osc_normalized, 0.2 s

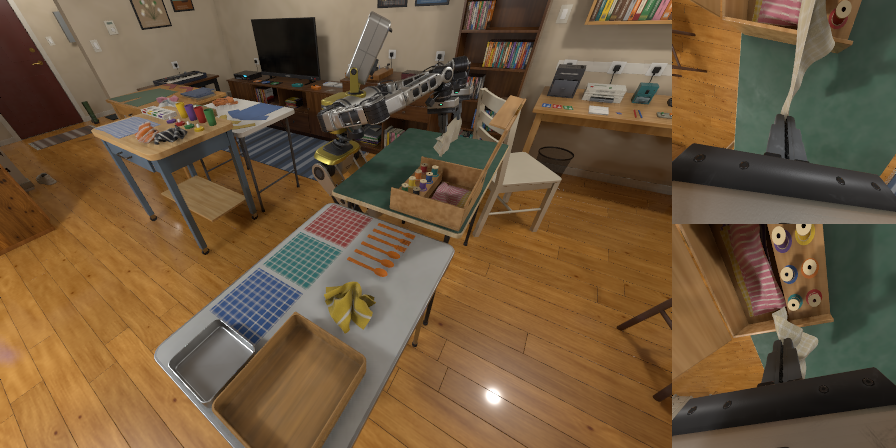R 502 -19 259, 19 1 -98, -98 -4 -19, 2. L 494 154 258, 18 -5 -98, -98 -4 -18, 2. Base. Camera 899 -1179 728, -52 57 -63, 78 63 -7

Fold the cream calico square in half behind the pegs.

[0.056, -0.171, 0.000, -0.002, -0.043, 0.002, 0.91, 0.057, -0.171, 0.000, -0.019, -0.046, 0.006, 0.92, 0.000, 0.000, 0.000]
